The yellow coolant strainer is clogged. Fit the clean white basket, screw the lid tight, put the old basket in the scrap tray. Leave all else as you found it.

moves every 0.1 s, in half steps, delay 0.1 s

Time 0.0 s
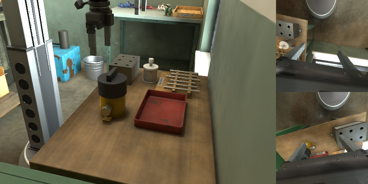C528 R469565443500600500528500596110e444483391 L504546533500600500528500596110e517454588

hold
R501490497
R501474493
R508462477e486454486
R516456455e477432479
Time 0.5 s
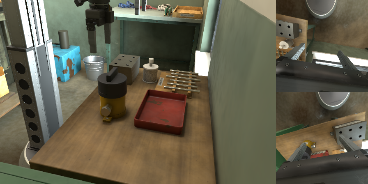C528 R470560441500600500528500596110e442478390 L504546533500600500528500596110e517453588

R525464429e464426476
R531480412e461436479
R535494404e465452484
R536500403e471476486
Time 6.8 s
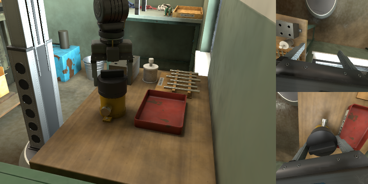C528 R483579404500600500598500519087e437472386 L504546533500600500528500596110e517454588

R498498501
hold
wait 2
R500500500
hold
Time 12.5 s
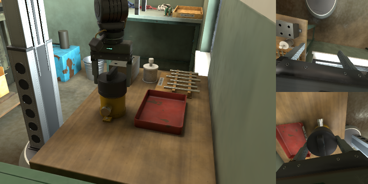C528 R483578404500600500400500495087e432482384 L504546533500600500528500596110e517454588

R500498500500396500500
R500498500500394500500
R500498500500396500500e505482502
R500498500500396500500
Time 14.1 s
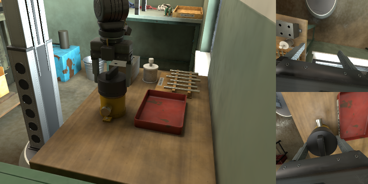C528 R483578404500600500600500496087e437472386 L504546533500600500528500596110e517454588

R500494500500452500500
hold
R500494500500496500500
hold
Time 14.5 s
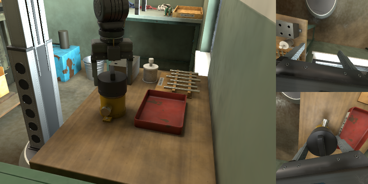C528 R483578404500600500597500524087e437471387 L504546533500600500528500596110e517454588

R498498501500500500500
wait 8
R500500500500500500512
hold
hold
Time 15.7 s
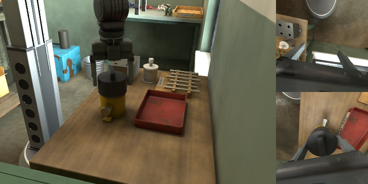C528 R483578404500600500597500525099e437471387 L504546533500600500528500596110e517454588

hold
R500498500500508500500
R500496500500528500500
R500494500500552500500
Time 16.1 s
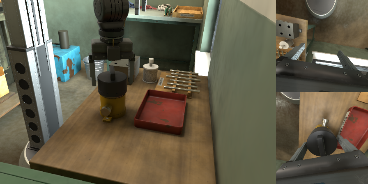C528 R483578404500600500599500516099e437471386 L504546533500600500528500596110e517454588

R500496500500578500500
R500500500500596500500
R499502498500604500500
R500500500500604500500
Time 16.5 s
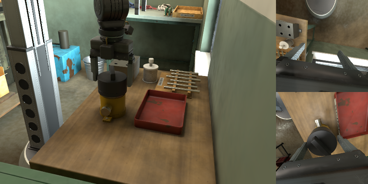C528 R483577404500600500588500453099e435474385 L504546533500600500528500596110e517454588

R500500500500604500500e492512497
R500500500500604500500
R498500501500606500500
R500500500500604500500
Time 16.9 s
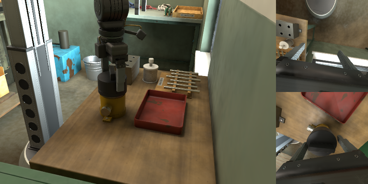C528 R483577404500600500530500405099e434478385 L504546533500600500528500596110e517454588

R498500501500602500500e495508498
R501500502500604500500
R501500502500604500500
R500500500500604500500
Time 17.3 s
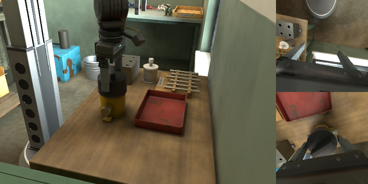C528 R483578404500600500457500410099e433480384 L504546533500600500528500596110e517454588

R500500500500604500500
R500502500500604500500
R500500500500604500500e500508500
R500500500500604500500
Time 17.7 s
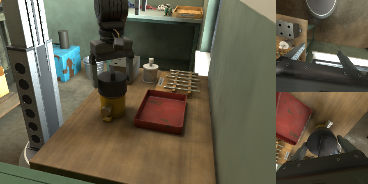C528 R483578404500600500406500465099e432483384 L504546533500600500528500596110e517454588

R500500500500604500500
R500500500500602500500
R498500501500602500500
R500500500500604500500e498508501
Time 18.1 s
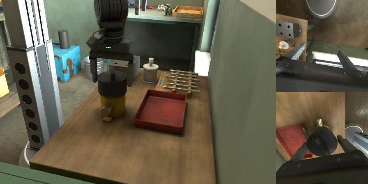C528 R483578404500600500408501540099e431486384 L504546533500600500528500596110e517454588

R500500500500604500500
R501500502500600500500e503494501
R498502501500580500500
R500500500502558499500
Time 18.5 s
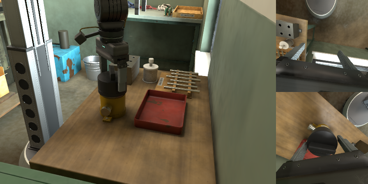C528 R483578404500600499455501589099e431486384 L504546533500600500528500596110e517454588

R500500500502530499500
R500500500501510502500
hold
R501498502500498500473
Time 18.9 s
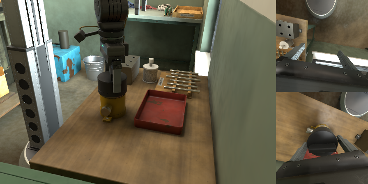C528 R483578403500600500468500595099e431487384 L504546533500600500528500596110e517454588

hold
hold
hold
R499500498
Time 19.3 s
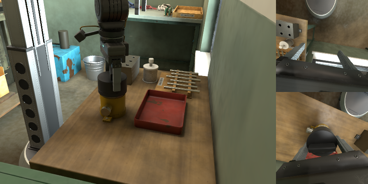C528 R483578404500600500467500594086e431486384 L504546533500600500528500596110e517454588

hold
R499500498500494500500
R499500498500474500500
R499500498500446500500e502488499
R499500498500420500500
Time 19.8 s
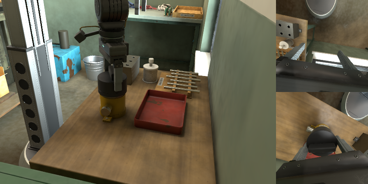C528 R483578404500600500449500586086e431486384 L504546533500600500528500596110e517454588

R499500498500404500500
R499500498499398498500
R499500498499394498500
R499500498499396498500e502482499
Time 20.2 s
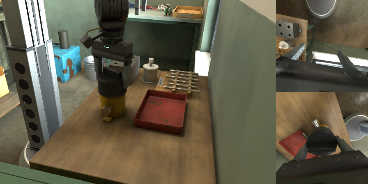C528 R483578404500600500405500531086e432484384 L504546533500600500528500596110e517454588

R499498498499394498500
R499498498499396498500
R501498497499396498500
R501498497499396498500
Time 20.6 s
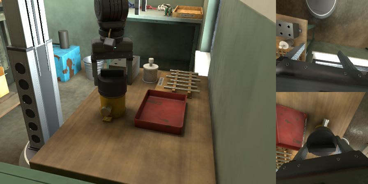C528 R483578404500600500410500456086e433480384 L504546533500600500528500596110e517454588

R501498497501396497500e504482500
R502498499502396499500
R502498499502396499500
R502498499502394499500
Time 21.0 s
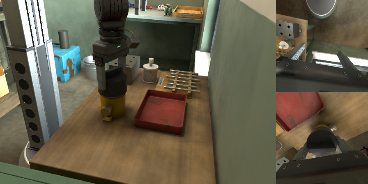C528 R483578404500600500466500406086e434477385 L504546533500600500528500596110e517454588

R502498499502394499500
R502496499502396499500e507480501
R502496499502396499500
R500496500502396499500
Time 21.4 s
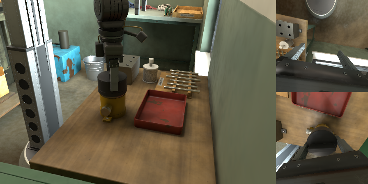C528 R483578404500600500541500409086e436474386 L504546533500600500528500596110e517454588

R500496500502396499500
R500496500502394499500e500496500 Le501500502
R500494500502396499500
R501494502500396500500
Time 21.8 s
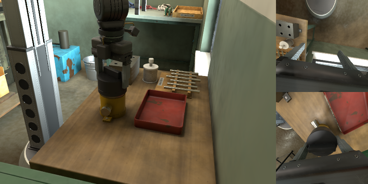C528 R483577403500600500593500462086e436473386 L504546533500600500528500596110e517454588

R501494502500400500500
R501494502500418500500
R500494500500440500500
R500494500500470500500
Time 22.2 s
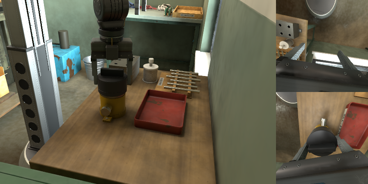C528 R483577403500600500598500522086e437470387 L504546533500600500528500596110e517454588

hold
hold
R498500501
hold
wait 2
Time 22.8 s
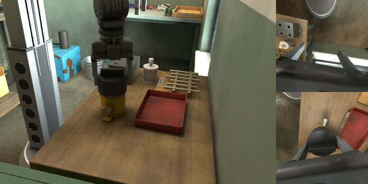C528 R483577403500600500597500525086e437470387 L504546533500600500528500596110e517454588

hold
R500500500
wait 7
R500500500500500500513
hold
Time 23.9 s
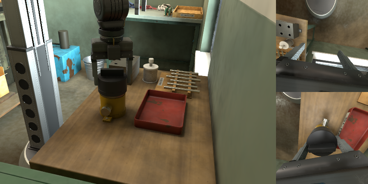C528 R483577403500600500597500525086e437470387 L504546533500600500528500596110e517454588

hold
hold
R500498500500504500500
R498496501500526500500
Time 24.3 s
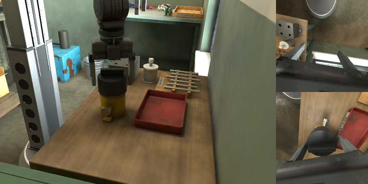C528 R483577403500600500597500525099e437470387 L504546533500600500528500596110e517454588

R498494501500550500500
R499498503500576500500
R500500500500596500500
R500500500500602500500
